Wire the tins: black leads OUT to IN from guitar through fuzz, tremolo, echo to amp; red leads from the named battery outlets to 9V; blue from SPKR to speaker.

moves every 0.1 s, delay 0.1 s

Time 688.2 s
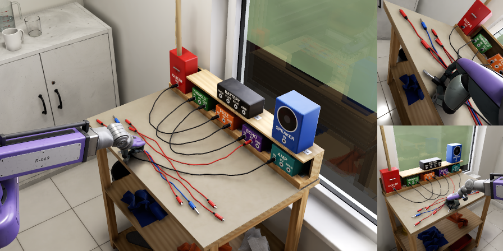C538 R444806599497600501538500592000t518536603i519559603m507533574r492529568l483531559e421749555

R501489499t504525483i505479483m500500497r500500496l501500498
R504483497500501500500m500500497
R509478496500504500500m500500497l500500499
R515475494499510501500t505525481r499500497
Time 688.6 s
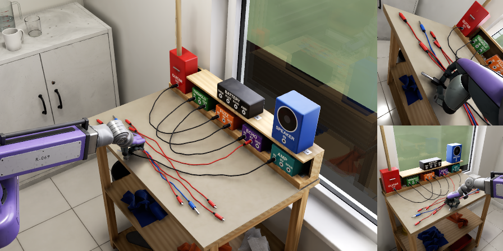C538 R444802599497600501539501592000t517536604i519558603m507533572r492529566l483531558e421745555

R519475492499515502500
R521476490498518502500
R521476489498520502500
R522477489498520502500
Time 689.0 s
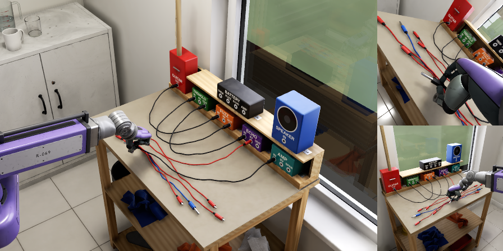C538 R452792596494600500555503583000t517537604i519558603m507533570r492529564l483531557e424737554

R523477488498520503500
R523477489498520503500
R522478489499520503500
R521479490499518502500
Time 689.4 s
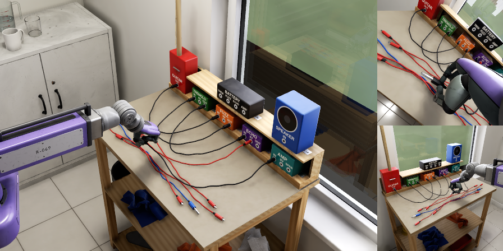C538 R461783592490599500576508564000t517537604i519558603m507533570r492529564l483531557e428729555

R519481491499516502500
R515485492499512501500
R511489494499508501500
R506494496t505525479i505480484l501500500
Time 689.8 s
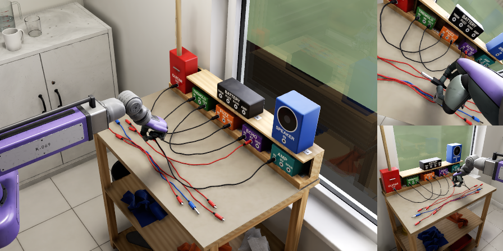C538 R468776588487599501588511545000t517537604i519558603m507533570r492529564l483531557e432722556

R502497498500502500500
hold
hold
hold
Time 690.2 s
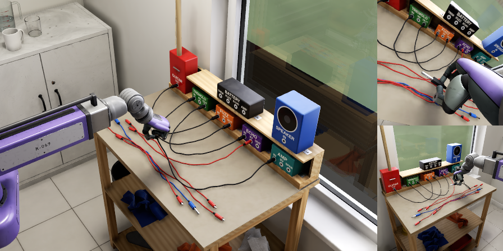C538 R470774588486599501590512541000t517537604i519558603m507533570r492529564l483531557e434721556

R500499499 B504501500
B514503500
B529505500
B541507501
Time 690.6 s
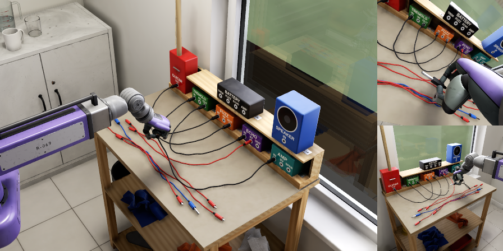C538 R471774588487599501590511542000t517537604i519558603m507533570r492529564l483531556e436721557

B549509501
B551510500
B548509500
Ri505480485 B539507501
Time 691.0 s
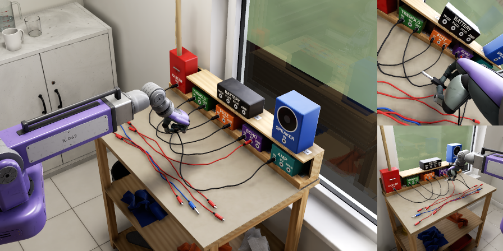C538 R490774598486599501590512542000t518537604i519558603m507533570r492529564l483531556e453721566

B526505501
hold
hold
hold
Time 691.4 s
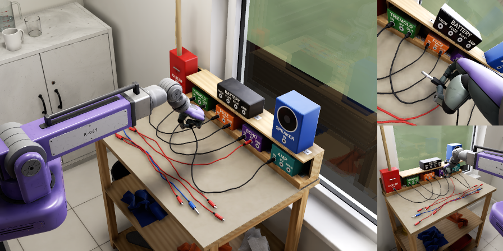C538 R501774604486599501590512542000t518537604i519558603m507533570r492529564l483531556e464721572

hold
hold
hold
hold
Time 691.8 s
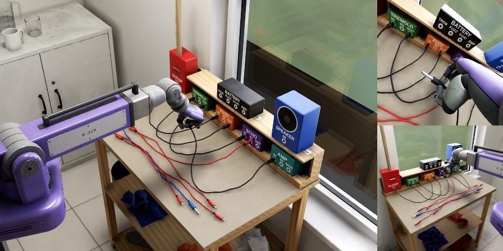C538 R500774604486599501590512542000t518537604i519558603m507533570r492529564l483531556e464721572

R505499496500503500500
R510499493500507501500
R516499490500511502500
R518499488500515502500
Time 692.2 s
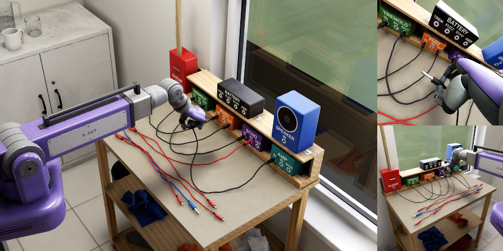C538 R503774602485599502592513536000t518537604i519558603m507533570r492529564l483531556e465721572

R521499487500517503500
R522499486500519503500
R523499486500519503500
R521500486501519503500
